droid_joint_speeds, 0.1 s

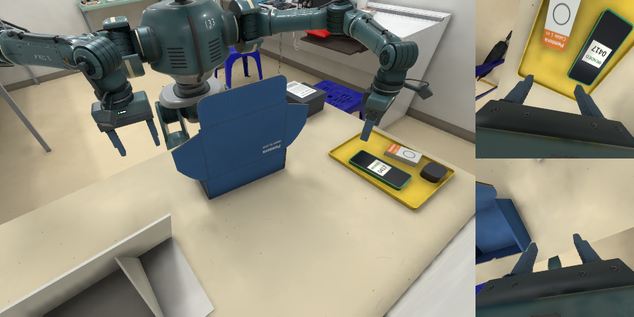R joints 124 51 -115 106 111 -87 50, 436 -239 157, 0 2 -100, 0 -100 -2, 70. L joints 100 50 -105 69 99 -86 45, 552 383 71, 0 -1 -100, 46 -89 0, 81. Torso joints 247. Base. Camera 954 -169 518, -69 24 -68, 38 92 -7

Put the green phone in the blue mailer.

[0.01, 0.01, 0.00, 0.02, 0.00, 0.00, 0.01, 0.36, 0.01, 0.02, 0.00, 0.03, 0.00, 0.00, 0.01, 0.27, 0.000, 0.032, 0.149, -0.34]
